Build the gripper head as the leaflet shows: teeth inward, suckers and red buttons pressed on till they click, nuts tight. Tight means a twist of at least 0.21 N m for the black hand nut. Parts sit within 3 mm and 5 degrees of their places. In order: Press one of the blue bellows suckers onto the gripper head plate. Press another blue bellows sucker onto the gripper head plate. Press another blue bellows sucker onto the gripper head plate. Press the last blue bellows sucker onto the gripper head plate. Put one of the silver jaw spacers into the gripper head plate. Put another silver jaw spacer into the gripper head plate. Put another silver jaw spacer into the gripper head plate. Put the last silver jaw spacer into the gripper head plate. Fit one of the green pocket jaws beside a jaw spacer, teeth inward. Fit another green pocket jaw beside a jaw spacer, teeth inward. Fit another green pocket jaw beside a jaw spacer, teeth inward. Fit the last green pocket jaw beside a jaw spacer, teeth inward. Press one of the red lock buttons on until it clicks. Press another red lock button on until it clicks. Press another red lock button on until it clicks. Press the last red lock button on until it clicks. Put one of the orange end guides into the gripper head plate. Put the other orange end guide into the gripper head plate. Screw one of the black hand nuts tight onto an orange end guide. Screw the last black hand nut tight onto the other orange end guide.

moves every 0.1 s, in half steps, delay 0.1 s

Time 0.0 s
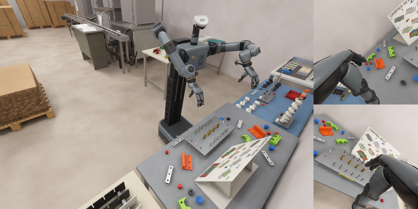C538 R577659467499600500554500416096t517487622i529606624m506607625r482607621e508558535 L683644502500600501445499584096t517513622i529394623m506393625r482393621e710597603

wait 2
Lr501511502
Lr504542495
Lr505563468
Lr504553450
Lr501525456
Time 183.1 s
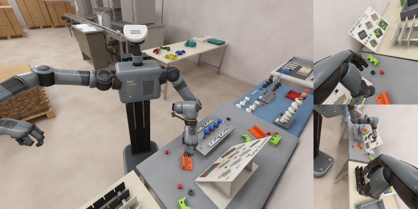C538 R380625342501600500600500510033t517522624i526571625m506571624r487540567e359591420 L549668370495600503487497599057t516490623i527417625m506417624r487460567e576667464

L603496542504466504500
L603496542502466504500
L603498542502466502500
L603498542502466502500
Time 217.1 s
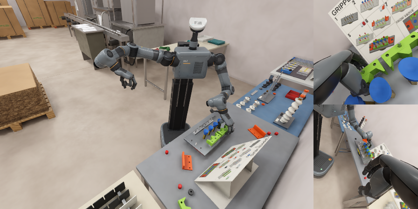C538 R460625453500600500599500488033t517522624i526571625m506571624r487540567e456591534 L631704435498600500437499578047t517485624i526422624m506422625r487460563e671669525

Le555436465
Le551432463
L500500500e543430465
Le535428465
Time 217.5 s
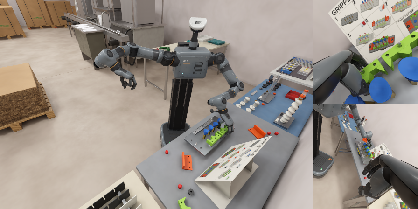C538 R459625453500600500599500488033t517522624i526571625m506571624r487540567e456592534 L631704435498600500437499578047t517485624i526422624m506422625r487460566e682655517

Le529426465
Le523426466
Le515426466
Le509426466
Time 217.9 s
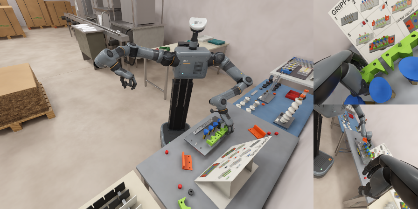C538 R460625453500600500599500488033t517522624i526571625m506571624r487540567e456591534 L631704435498600500437499578047t517485624i526422624m506422625r487460566e687639510

Le505428468
Le499430470
L500494500e497430474
L502468500e500442486
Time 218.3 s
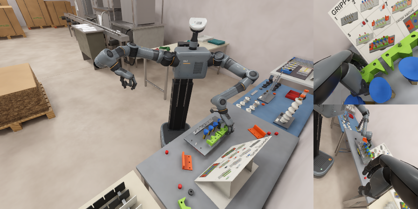C538 R460625453500600500599500488033t517522624i526571625m506571624r487540567e456592534 L631704435498600500437498578047t517485624i526422624m506422625r487460566e687624503

L500440502e508458500
L500426502500500500500e512460506
L500426500
L500426500
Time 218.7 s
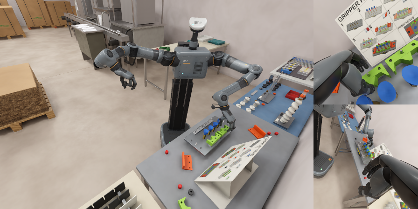C538 R460625453500600500599500488033t517522624i526571625m506571624r487540567e456592534 L631692435498600500437499578047t517485624i526422624m506422625r487460566e689615504

L502426500
L500426500
L500426500
L500426500e504464506
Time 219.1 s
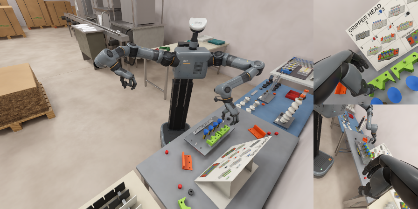C538 R460625453500600500599500488033t517522624i526571625m506571624r487540567e456592534 L631676435497600500437499578047t517485624i526422624m506422625r487460566e690609506

L500426500e502460506
L502428500
L500428500
L500426500
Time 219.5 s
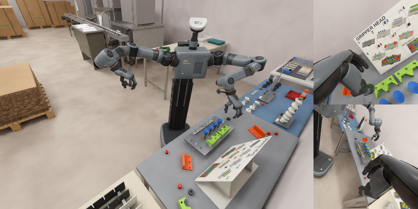C538 R459625453500600500599500488033t517522624i526571625m506571624r487540567e456592534 L631658435498600500437499578047t517485624i526422624m506422625r487460566e691601507

L500424500
L500426500
L500426500
L502426500e494468504
